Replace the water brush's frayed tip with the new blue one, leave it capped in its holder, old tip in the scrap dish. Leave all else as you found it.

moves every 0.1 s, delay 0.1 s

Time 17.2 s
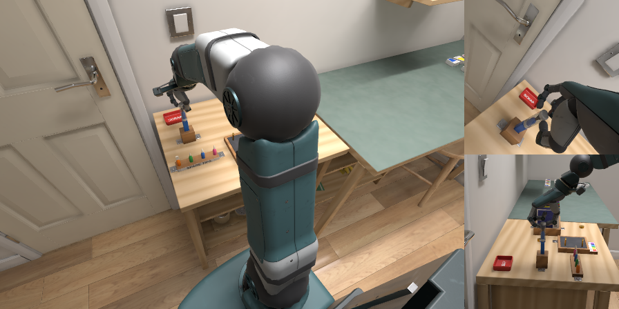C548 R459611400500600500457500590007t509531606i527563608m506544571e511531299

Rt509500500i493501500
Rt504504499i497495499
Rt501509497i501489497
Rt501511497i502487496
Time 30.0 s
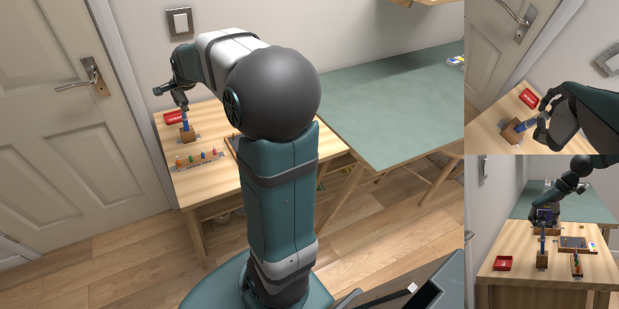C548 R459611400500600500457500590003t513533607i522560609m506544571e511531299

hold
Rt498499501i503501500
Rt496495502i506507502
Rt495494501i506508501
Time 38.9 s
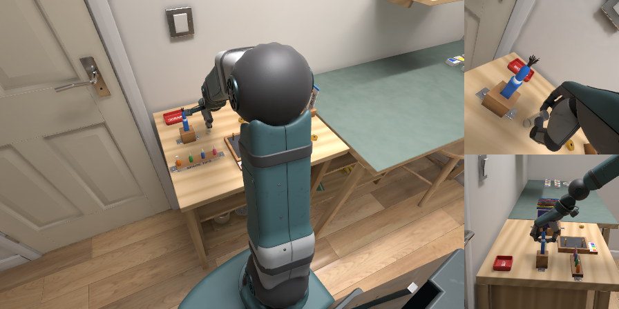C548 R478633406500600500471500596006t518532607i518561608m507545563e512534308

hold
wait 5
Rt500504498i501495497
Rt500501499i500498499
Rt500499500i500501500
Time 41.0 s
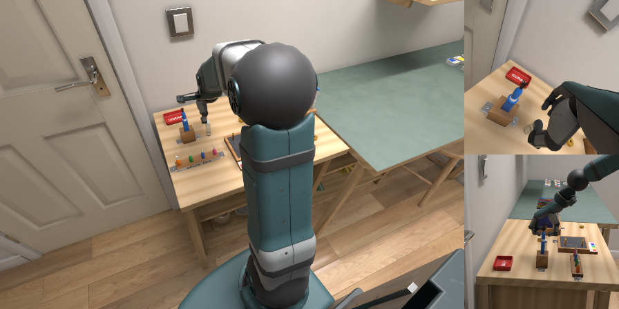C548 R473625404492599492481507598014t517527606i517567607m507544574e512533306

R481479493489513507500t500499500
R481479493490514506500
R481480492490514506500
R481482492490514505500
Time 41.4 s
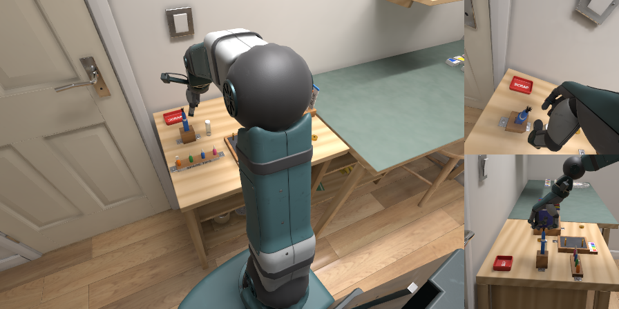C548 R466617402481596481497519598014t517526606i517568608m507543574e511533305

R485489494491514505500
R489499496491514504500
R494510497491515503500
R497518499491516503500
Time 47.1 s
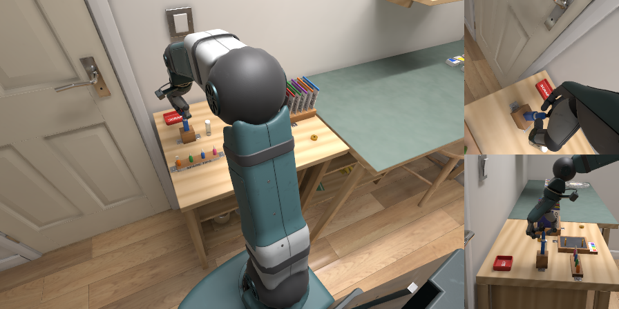C548 R460620399522597487442524578011t517529606i517565608m507544573e505535310

R500500500507510509500
R501500499507509509500m500500501
R501499499507508509500
R501499499506507508500
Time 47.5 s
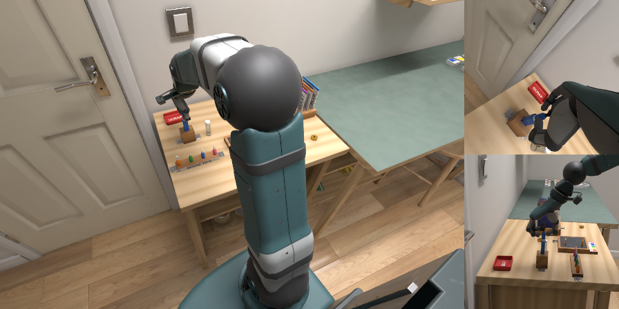C548 R459620399508600495451508587011t518529606i517565608m506544574e508533304

R501500500503505505500
hold
hold
hold
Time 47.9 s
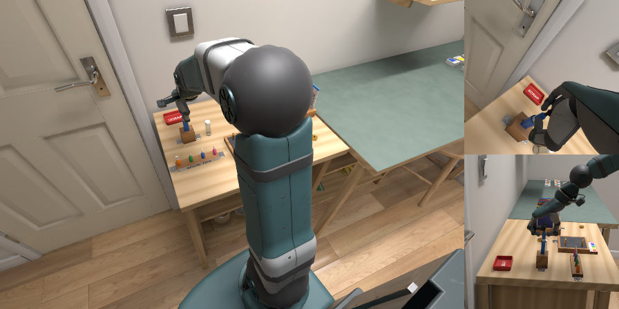C548 R459620399500600500458500591011t518529606i517565608m506544574e510532302

Rt500505500i501495500
hold
Ri500495500
Ri500495500
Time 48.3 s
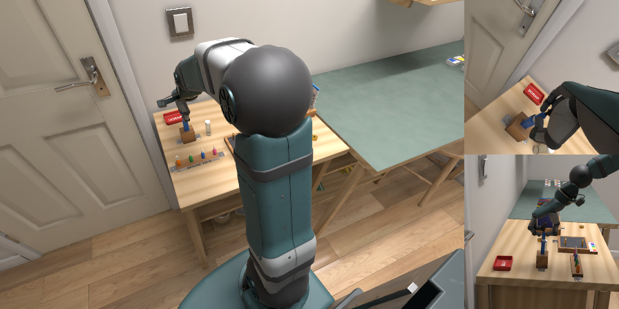C548 R459620399500600500458500591005t518533606i518561608m506544574e510532302

Ri500495500
Ri500497500
Rt500500499i500498498m500500499
Rt501504498i501496497m500500497
Rt501506497i501494496
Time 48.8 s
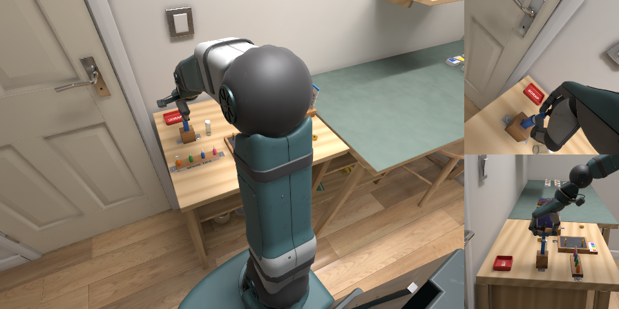C548 R459620399500600500458500591003t518533606i518558608m507544574e510532302

Rm500500497
Rt500507497i501492496m500500497
Rt500504499i501495498m500500497
Rt500503499i501496498m500500497
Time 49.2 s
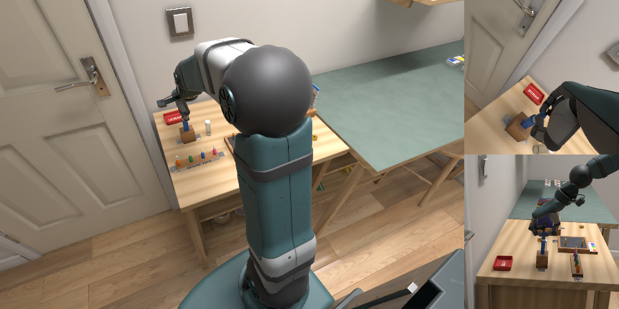C548 R459620399500600500457500591002t518534606i518558608m507544570e510532302

Rm500500497
Rm500500497
Rm500500497
hold
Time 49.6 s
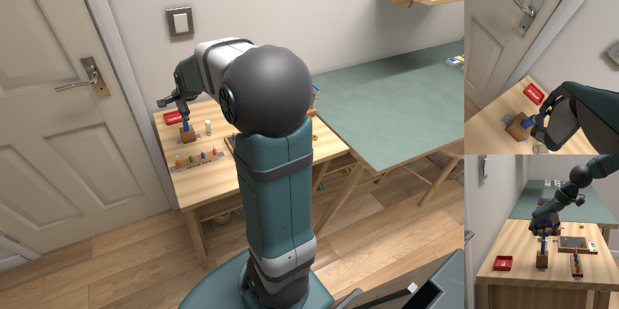C548 R459620399500600500458500591002t518534606i519558608m507544567e510532302

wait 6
Rt501505498m500500501
Rt500498500i500504500m500500502
Ri500505500m500500503
Rt501498500m500500503
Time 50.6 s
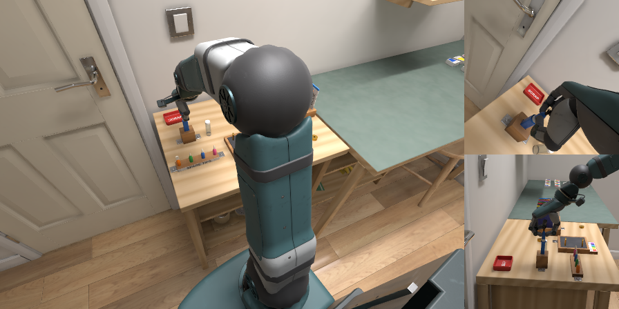C548 R459620399500600500458500591002t518534606i519558608m507544566e510532302

Ri499502500m500500503
hold
Ri500499500m500500502
Rt500503499i500495499
Rt500508497i501490497
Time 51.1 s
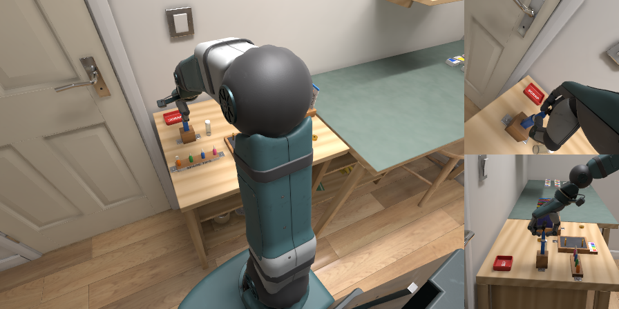C548 R459620399500600500458500591006t519532606i518562608m507544569e510532302

Rt500511496i502487496m500500501
Rt498510497i502489496
R500500500t498510496
Ri502489494
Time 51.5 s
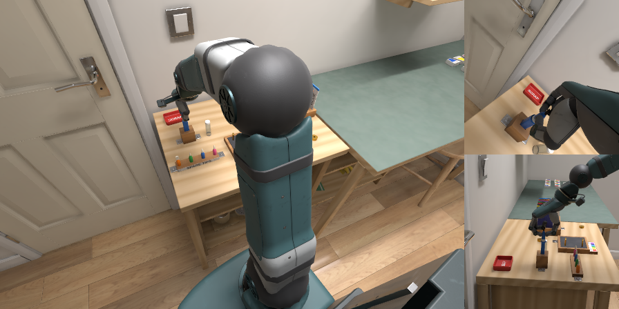C548 R459620399500600500458500591001t519534606i518558608m507544571e510532302

Rt498510495m500500501
Rt498511495i503489494
hold
Rt499512494
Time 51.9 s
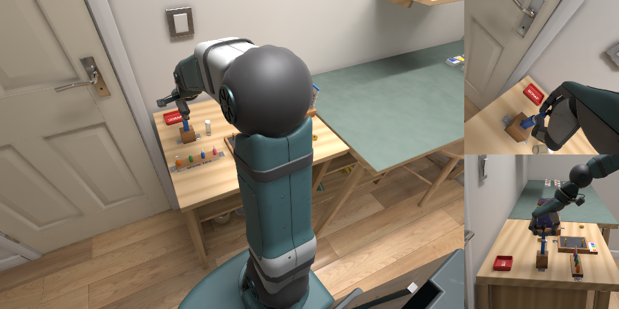C548 R459619399500600500458500591001t517535607i518558609m507544571e510532302

Rt500512495i500489494
Ri499489494
Rt497500500i503499500
Rt496497500i503502500
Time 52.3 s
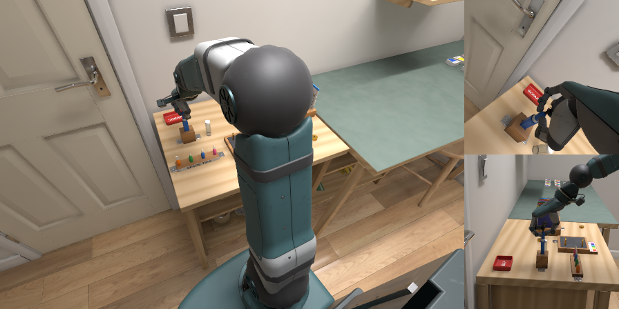C548 R459619399500600500458500591000t512537606i525556608m507544572e510532302

Ri503504500
Rt500497500i500504500
Rt505497500i495505500
Rt509497500i491504500
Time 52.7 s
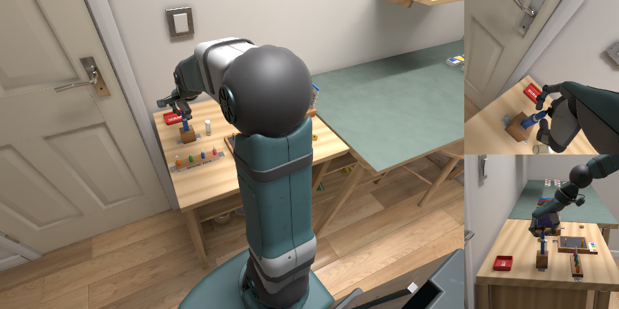C548 R459620399500600500458500591001t508535606i528558608m507544572e510532302

Rt510497500i492503500
Rt506501499i495498499
Rt503506498i499492498
Rt500511496i501487496
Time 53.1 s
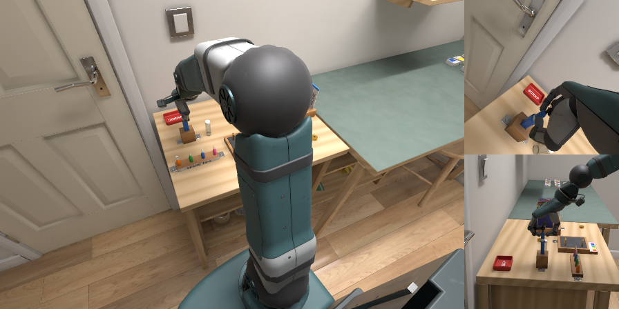C548 R459620399500600500458500591006t519532606i519562608m507544572e510532302

Rt498510497i502488496
hold
Rt498510496
Rt499510495i502489494
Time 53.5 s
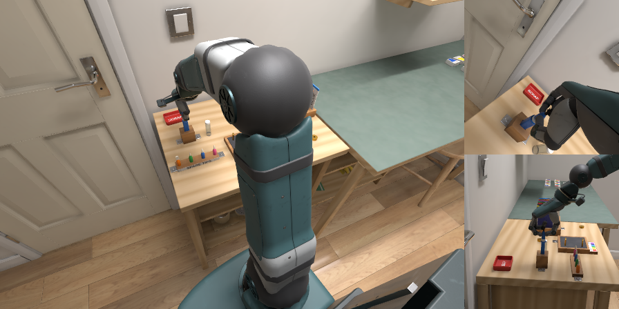C548 R459619399500600500458500591001t518535606i519558609m507544572e510532302

Rt499511495
Rt499511495
Rt499512495
hold
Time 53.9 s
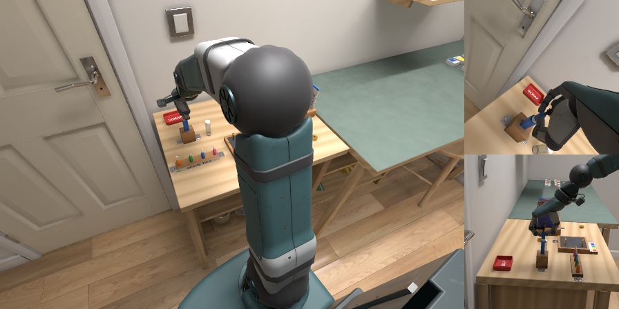C548 R459619399500600500458500591000t515535607i521558609m507544572e510532302

Ri500488494
Rt496501499i505497499
Rt495499499i506499499
Rt495498499i505502499
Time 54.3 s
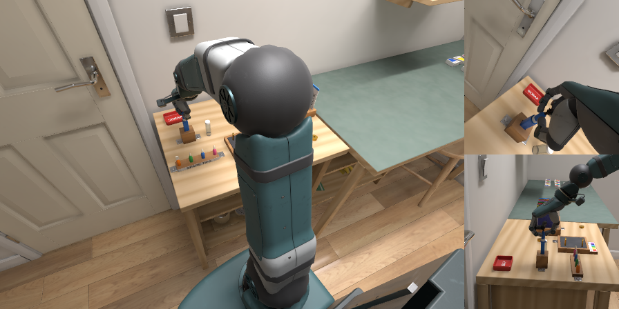C548 R459619399500600500458500591000t512536606i524556609m507544572e510532302

R500500500t498498500i502504500
Rt503497500i497505500
Rt508497500i492504500
Rt510497500i490503500
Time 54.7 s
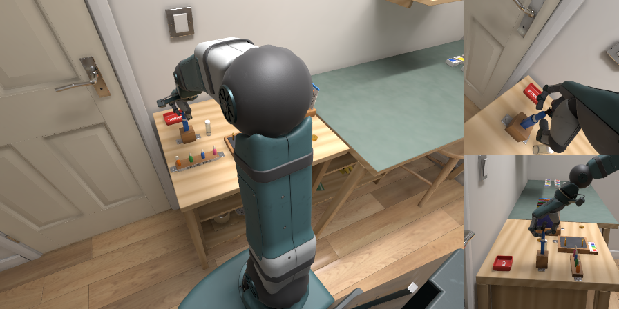C548 R459620399500600500457500591002t509534606i527559608m507544572e510532302

Rt508500500i494500500
Rt504504499i498495499
Rt501509497i501489496
Rt501511496i502488495
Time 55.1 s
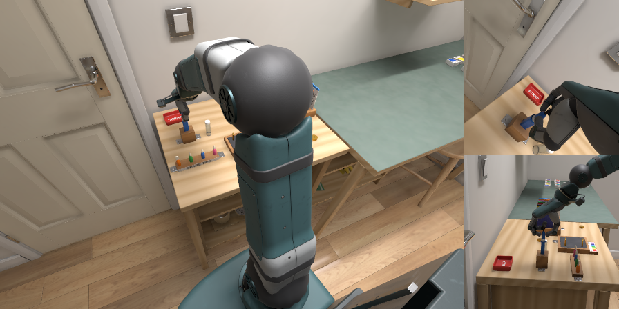C548 R459619399500600500457500591004t519533606i519560608m507544572e510532302

Rt498509496i502489495
Rt498510496
hold
Rt498510495
